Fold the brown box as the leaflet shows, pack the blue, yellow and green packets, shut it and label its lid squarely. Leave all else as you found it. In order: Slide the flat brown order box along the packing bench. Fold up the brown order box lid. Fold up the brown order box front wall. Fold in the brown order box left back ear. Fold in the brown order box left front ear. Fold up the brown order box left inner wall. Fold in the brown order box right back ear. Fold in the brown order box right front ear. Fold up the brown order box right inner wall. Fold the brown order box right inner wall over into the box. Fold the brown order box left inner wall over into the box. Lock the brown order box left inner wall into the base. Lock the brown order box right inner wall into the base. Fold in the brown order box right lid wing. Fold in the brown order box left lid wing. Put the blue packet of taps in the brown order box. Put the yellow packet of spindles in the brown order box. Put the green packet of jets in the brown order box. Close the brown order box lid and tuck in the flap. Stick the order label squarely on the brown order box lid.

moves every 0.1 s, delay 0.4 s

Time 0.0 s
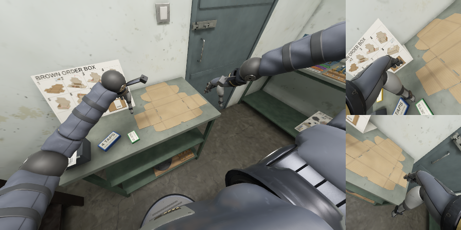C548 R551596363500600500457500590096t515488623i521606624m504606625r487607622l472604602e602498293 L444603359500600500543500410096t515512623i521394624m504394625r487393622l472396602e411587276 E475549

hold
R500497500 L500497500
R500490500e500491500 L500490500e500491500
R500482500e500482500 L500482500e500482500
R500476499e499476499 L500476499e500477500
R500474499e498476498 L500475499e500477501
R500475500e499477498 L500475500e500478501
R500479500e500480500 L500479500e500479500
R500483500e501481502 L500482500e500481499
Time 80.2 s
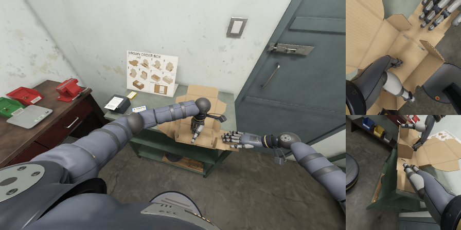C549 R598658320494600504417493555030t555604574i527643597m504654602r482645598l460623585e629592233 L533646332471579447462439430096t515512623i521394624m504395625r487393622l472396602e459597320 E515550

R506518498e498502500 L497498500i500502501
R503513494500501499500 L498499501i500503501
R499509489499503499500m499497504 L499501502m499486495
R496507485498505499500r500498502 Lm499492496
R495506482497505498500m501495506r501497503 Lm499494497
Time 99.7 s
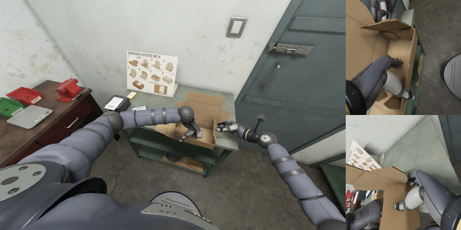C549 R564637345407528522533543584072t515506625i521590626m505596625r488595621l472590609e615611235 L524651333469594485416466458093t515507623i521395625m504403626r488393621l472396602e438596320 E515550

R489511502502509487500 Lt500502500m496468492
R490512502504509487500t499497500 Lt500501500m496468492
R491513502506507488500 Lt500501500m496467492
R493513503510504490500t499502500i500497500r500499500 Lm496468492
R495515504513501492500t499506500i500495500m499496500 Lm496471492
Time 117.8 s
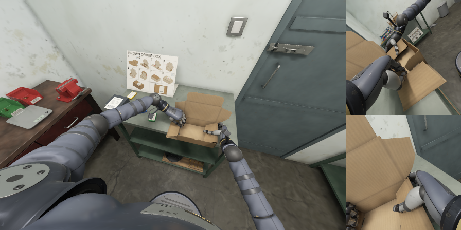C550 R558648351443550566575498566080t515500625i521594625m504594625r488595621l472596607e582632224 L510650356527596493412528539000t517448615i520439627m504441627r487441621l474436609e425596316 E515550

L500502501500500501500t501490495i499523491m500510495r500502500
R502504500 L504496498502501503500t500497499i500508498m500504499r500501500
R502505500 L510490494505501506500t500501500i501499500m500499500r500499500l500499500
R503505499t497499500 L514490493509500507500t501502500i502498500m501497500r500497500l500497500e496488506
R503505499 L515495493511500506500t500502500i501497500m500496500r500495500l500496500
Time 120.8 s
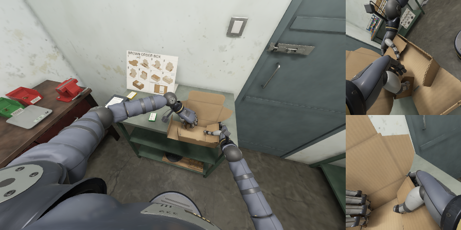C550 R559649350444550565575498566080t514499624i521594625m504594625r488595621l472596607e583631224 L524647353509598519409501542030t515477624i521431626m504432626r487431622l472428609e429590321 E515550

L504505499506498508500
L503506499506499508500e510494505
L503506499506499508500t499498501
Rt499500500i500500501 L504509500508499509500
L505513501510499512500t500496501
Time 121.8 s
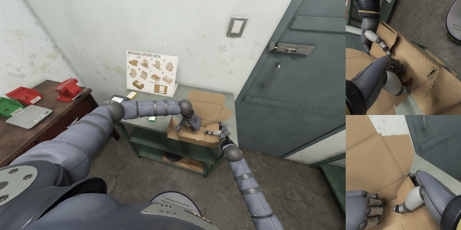C550 R559649351444550566575498566081t515499624i520596626m504594625r488595621l472596607e582631224 L527652353478588543413462532044t515487625i521430625m504426626r487425622l473423609e443586326 E515550

L501503503501518506500t499493499i500497501m500499500
L502501502501518506500t499500501i500495502m500497501l500495500
Ri500499500 L503501502501518506500t499504501i501493502
L502501502501515504500
Rt498500500 L502502502t499504500i500493501m500498500
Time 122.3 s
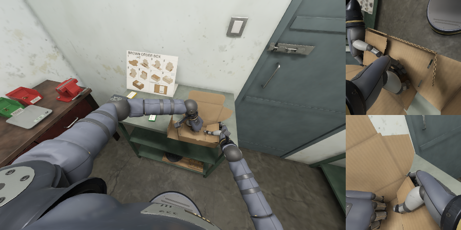C550 R559649351444550566575498566080t515499624i521594625m504594625r488595621l472596607e582631224 L528653354483583552432452555023t517471623i520435623m504430624r487427622l473424609e448583327 E515550

L500502501500502501500t499504500i500493501
Ri500500501 L500502501t499504501m500498501
Li500493501
Lt499503501
Rt498500500i500498500 L500503501
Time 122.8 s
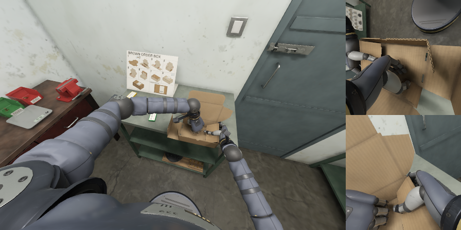C550 R559649351444550566575498566080t515499624i521594625m504594625r488595621l472596607e583631224 L529652355489582557447447566029t516475623i521434624m504428624r487425622l473423609e451582328 E515550

hold
Rt497501500 Lt499502500
hold
hold
hold
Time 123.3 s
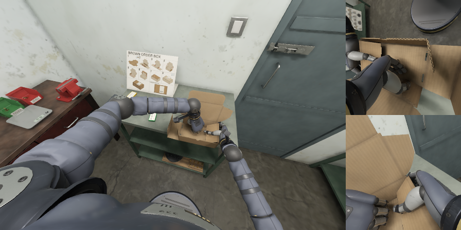C550 R559649351444550566575498566081t514499624i521595626m504594625r488595621l472596607e582631224 L529652355488582557448446566032t516478624i521433624m504428625r487425622l473423609e451582328 E515550

Lt499502500
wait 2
Rt498502500 L498500499497494497500
Ri500498499 L496497497495487495500e488499500
L494495496494485494500m500499500
Rt499501501 L492494496493485494500
L490495497493485493500t499502501i500498501m500499500
Ri500501500 L488496499493485493500
Ri500501501 L486498499492486493500
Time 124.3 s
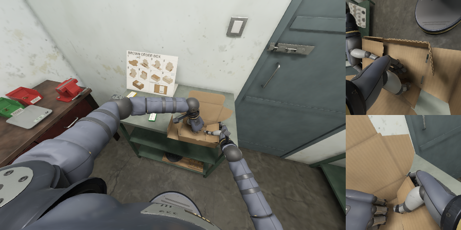C550 R559649350444550566575498566079t514500624i521593625m504594625r488595621l472596607e582631224 L528652354486585551438452562036t516479624i521428625m504427625r487425622l473423609e447582327 E515550

L485498499492486493500
L483497500492486493500
Rt499502499 L480498500491485493500
L478498499491485494500
L479499497491486495500
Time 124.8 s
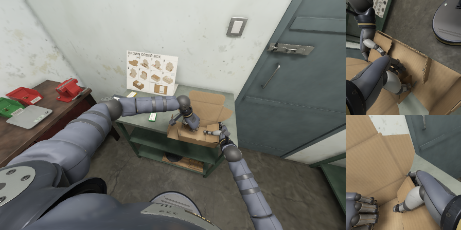C550 R559649350444550566575498566080t514499625i521595625m504594625r488595621l472596607e582631224 L522650352485592535417469547040t515481625i521425626m504426625r487425622l473423609e435584325 E515550

Rt498500500 L487500489493487497500
L496502482494487501500
Rt498499500 L511504482496488507500
L524506487498489511500e532499511
L533507492500490512500
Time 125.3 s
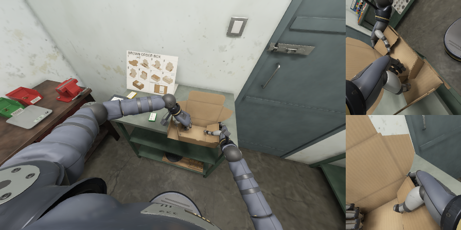C550 R559649350444550566575498566078t515501624i521595625m504594625r488595621l472596607e582631224 L511649350489598517405485526040t515481625i521425626m504426625r487425622l473423609e422586320 E515550

L533508494500490512500
L525510494499487507500t500499499
Ri500499500 L515511495499484502500
L506508496500483499500
L501506496500483499500i501493501
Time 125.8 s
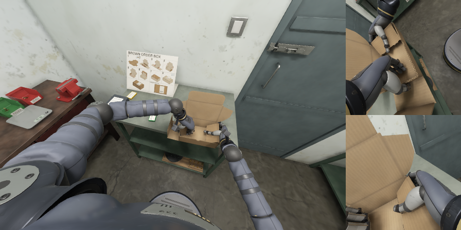C550 R559649350444550566575498566080t514500624i521594625m504594625r488595621l472596607e582631224 L520651342472596508404471507040t515481625i521425626m504426625r487425622l473423609e437587324 E515550

Ri500501500 L498506496500483500500t501500500i501491501m499497501
Rt499500499 L498506496499483500500t501500500i501490501
L498506496499483500500i501489501
L498506496499483500500i501488501m500497501
Rt499499500i500499500 L498506496499483500500i501488502e499504498
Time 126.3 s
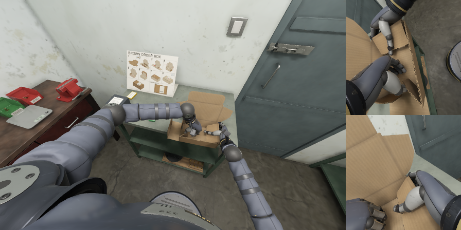C550 R559649351444550566575498566079t514500624i521594625m504594625r488595621l472596607e583631224 L526653340469595498407469479035t514480624i521432624m504427625r487425622l473423609e441590324 E515550

L499506496499484500500i501488502
L499506497499490501500i501487502m500498502
hold
L498507498t502501500i500487501
Li500486501
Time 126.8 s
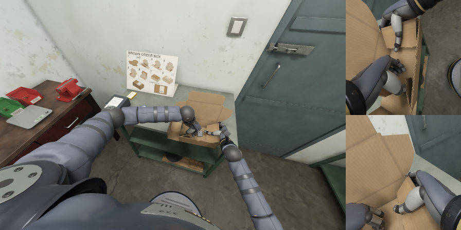C550 R559649351444550566575498566080t514499624i521595625m504594625r488595621l472596607e583631224 L526653338473596489418471451038t515480624i521429624m504426625r487425622l473423609e440592323 E515550

Lt502501501
Lm501499501
Rt499500501 Li501486502
hold
Rt500501501 Li501485502
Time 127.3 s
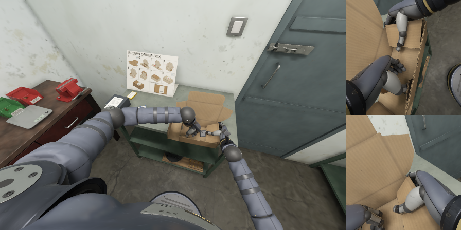C550 R559649351444550566575498566080t514499624i521594625m504594625r488595621l472596607e583631224 L527653338474596487421471446039t516481624i521428625m504425625r487425622l473423609e440592323 E515550

Lt500500499i501485501
Ri500499501
hold
Li501484500m500500499
hold
Rt499502499i500497500 Li501483500
Lt499501501m499501500
Ri500497500 L499508500499502501500t499506501i501478500m500496500r500496500l500495500
Rt498500500i500498500 L498508504499506502500t500516500i501468497m500487500r500487500l500487500
L497507508500510502500t500527499i501458495m500483501r501482500l500484498
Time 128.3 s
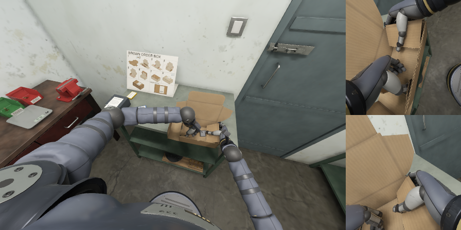C550 R559649351444550566575498566081t515499625i521596626m504594625r488595621l472596607e582631224 L527653338474596487421471446039t516480624i521427625m504425625r487425622l473423609e440592323 E515550

L497507511500513502500t501531496i501449489m500473500r501480500l500483495
L496506512500515502500t502531492i500454487m500472498r500481499l500488495
Rt498499500 L495492509499515497500m500471496
Ri500498501 L494473504499514492500t502509496i499484492m499475496r500493499l499493496
R500501501501500500500 L493461500501512488500t500495503i500508506m499491499
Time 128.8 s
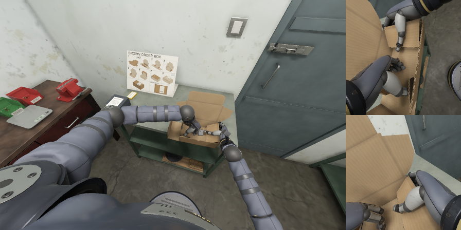C549 R559649351444550566575498566079t515500624i521594625m504594625r488595621l472596607e583631225 L526652340473596491415472457079t514505624i522412626m504410626r488406622l473407608e440590324 E515550

L490462497502510486500t499489505i500515509m500508502r500499500
Ri500499500 L485468499502509485500t499490504i500518509m500512503
Ri500499500 L480474502502509484500t499494503i500511505m500509502
L474481503502509484500
L469487504501508484500e457493481
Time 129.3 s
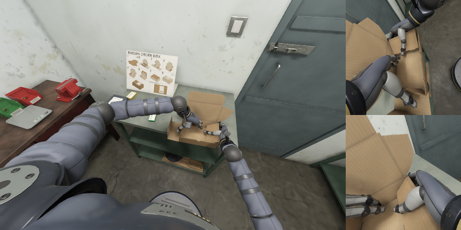C550 R559649351444550566575498566080t515499624i521594626m504594625r488595621l472596607e582631224 L523638341488599498403487478096t516519621i521383619m504384623r488393621l472398604e428586323 E515550

L466491505500508484500m500501500e458495477
L465492506500508484500
Rt499501500i501500500 L466498505500507484500
L466503505500506483500
Rt499502500 L465507505500506482500
